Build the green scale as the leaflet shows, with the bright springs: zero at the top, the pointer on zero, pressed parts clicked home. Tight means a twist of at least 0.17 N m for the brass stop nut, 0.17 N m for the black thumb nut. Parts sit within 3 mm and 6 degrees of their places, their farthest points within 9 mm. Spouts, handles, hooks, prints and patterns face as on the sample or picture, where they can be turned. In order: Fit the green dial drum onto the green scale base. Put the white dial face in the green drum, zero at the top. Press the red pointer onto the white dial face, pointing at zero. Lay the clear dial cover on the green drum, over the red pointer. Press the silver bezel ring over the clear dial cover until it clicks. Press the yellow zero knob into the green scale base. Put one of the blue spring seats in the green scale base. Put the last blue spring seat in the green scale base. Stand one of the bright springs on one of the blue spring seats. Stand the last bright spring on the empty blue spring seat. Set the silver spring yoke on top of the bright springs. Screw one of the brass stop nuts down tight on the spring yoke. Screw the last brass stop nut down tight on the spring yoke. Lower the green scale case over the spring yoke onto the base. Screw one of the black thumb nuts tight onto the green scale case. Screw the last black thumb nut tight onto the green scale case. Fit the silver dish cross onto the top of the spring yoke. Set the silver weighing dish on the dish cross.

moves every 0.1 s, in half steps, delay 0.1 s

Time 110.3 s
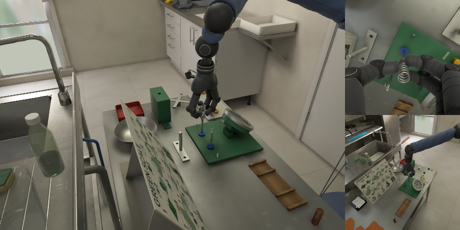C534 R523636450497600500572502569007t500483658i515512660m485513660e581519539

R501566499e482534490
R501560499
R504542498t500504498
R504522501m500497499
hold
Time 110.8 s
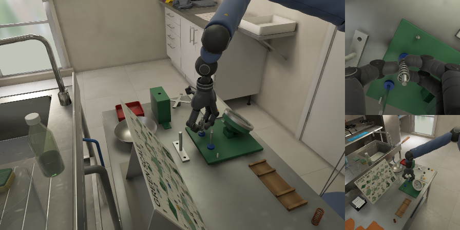C534 R523651449498600500572502569007t500483658i515512660m485513660e579525538

hold
hold
R501500499t500502499m500497499
R501502499t500501500i500499500m500499500
Rt500499500i500501500m500501500
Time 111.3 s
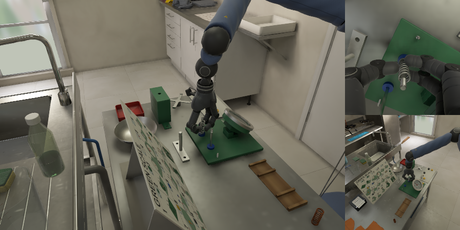C534 R523652450497600499572502569007t500483658i515512660m485513661e578525538

Rt500498500i500502500m500502500
Rt500496500i500504500m500504500
Rt500496500i500505500m500504500
hold
Rt500499500i500504500m500503499
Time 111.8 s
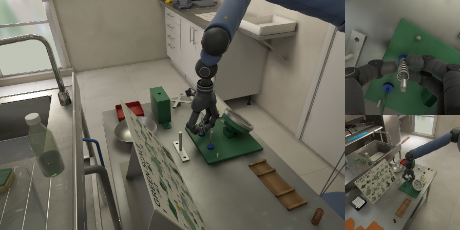C534 R523652450497600499572502569016t500479658i515517660m485517661e578525538

R504494498t500499500i500504500m500504499
R504478498t500498500i500504500m500505499
R504458501501502499500
R506432511i500502500m500502500
R511414523500504500500e524464524
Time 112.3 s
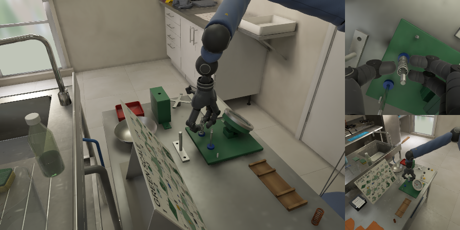C534 R524646450498600500573502568023t500477658i515522660m485522660e580522539

R521420548501504499500e534466546
R532440572501504499500e539480565
R536474589501506499500e540502579
R538496596501506496500e540516581
R537510590501504496500e537524576
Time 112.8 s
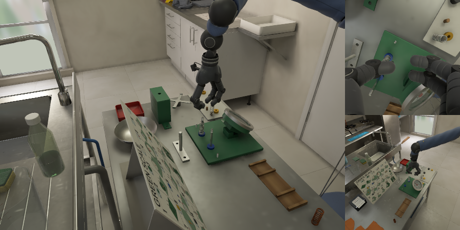C534 R529632465498600500576502565024t500476659i515522660m485522660e590517554

R535516580e535526569
R529530566501504499500
R522542550
R511546526
R505540510
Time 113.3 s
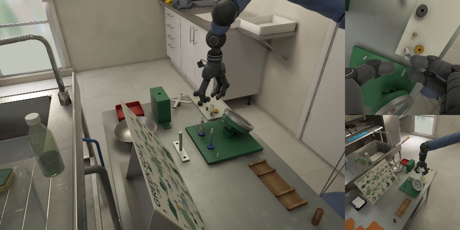C534 R537639486500600500578500563024t500476659i515522660m485522660e598524572

R504520501
R504504498
hold
hold
R501510499501502499500
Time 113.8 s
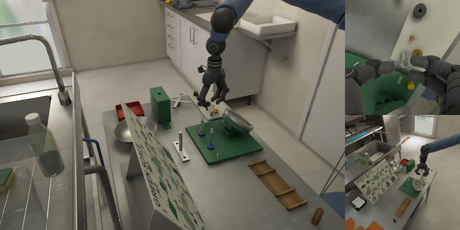C534 R538645488500600500578500563024t500476659i515522660m485522660e598527573

R503524497
R503538497e491514495
R504544498
R503534500
R503522500
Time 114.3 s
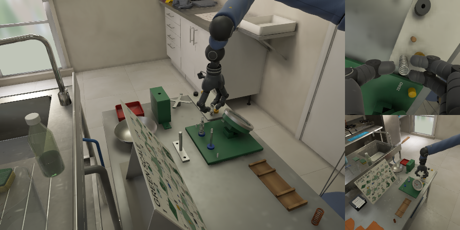C534 R538654487501600501578498562024t500476659i515522660m485522660e595530571

hold
hold
R501496499
hold
hold
hold
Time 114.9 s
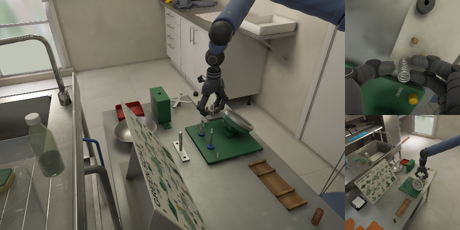C534 R538656487501600501578499562024t500476659i515522660m485522660e595531571

Rt500506500i500495500m500495500
hold
Ri500495500
Rt500503500i500495500m500495500
Rt500503500i500495500m500495500
Ri500495500m500495500
